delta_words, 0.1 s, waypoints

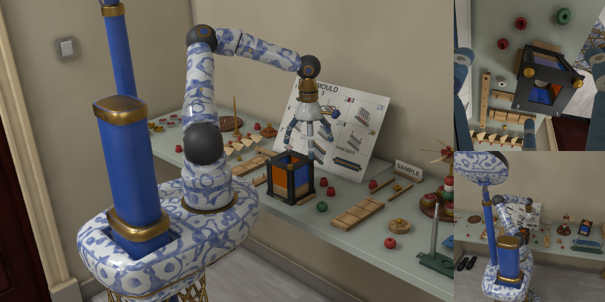R 204 713 1548, -1 100 -1, -90 -1 -44, 142, tips 0 -82 146, 70 40 147, -70 41 147. Base. Camera 891, -3 42 91, 100 8 0

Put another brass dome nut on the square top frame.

R left 1 up 1 away 1t500505501i497499500m502499500 B500500500
